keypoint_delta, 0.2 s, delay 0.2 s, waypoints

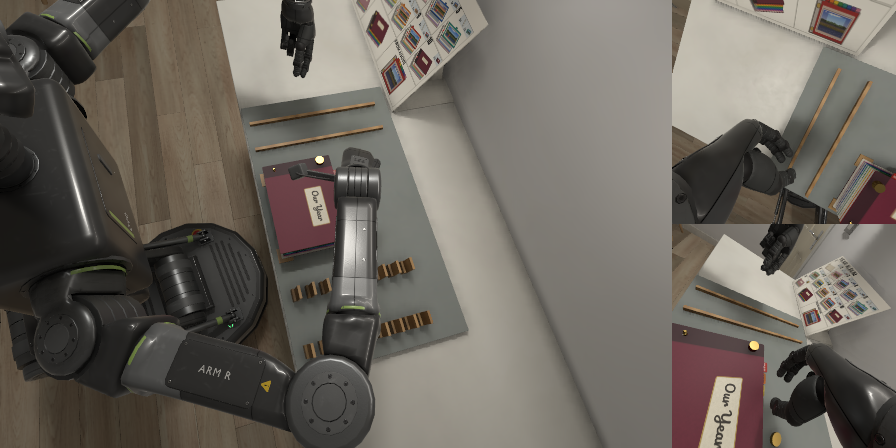R 87 686 331, 0 100 0, 21 0 98, 30, tips 15 24 124, 24 70 125, 7 70 125, -10 40 66, -22 39 59. L -26 646 592, -15 67 -72, -16 -74 -65, 15, tips 15 -32 125, 24 -62 126, 6 -62 126, -10 -41 66, -21 -40 59. Base. Camera 1592, 9 94 32, 100 -9 0

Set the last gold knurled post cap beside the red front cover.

R545526447509500495490500506t499499500i500500501m500500500l500500500 L500499500498496497500503503t500500500i500501500m500500500r500500499l500500499 B500500500
